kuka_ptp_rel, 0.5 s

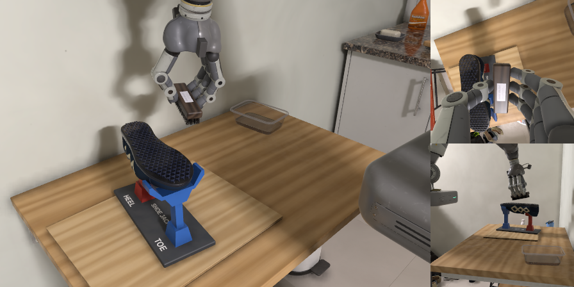R joints -33 16 -11 111 -16 47 120, 570 201 277, 25 1 -97, -26 -96 -8, 28, tips 0 -28 176, 30 22 178, 0 23 177, -30 24 177. Torso joints 782. Base. Camera -90 613 588, 70 -52 -49, -60 -80 -1

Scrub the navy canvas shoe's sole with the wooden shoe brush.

PTP_REL {A1 10.21, A2 -4.61, A3 3.04, A4 6.97, A5 6.52, A6 -12.66, A7 -24.72}
GRIP(13.0)
